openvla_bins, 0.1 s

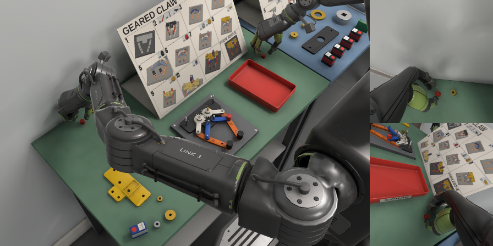R 276 -246 1251, 0 58 82, -100 6 -4, 22, tips 15 29 124, 24 66 126, 6 65 125, -10 40 66, -21 39 60. L -313 -22 1083, 0 58 82, 99 8 -6, 22, tips 15 -28 124, 23 -65 125, 6 -65 125, -10 -40 66, -21 -40 60. Base. Camera 915, 0 -57 -82

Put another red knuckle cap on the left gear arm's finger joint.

128 129 130 129 128 128 59 128 128 128 128 128 128 128 128 128 128 128 128 128 128 128 128 128 128 128 128 128 60 128 128 128 128 128 128 128 128 128 128 128 128 128 128 128 128 128 128
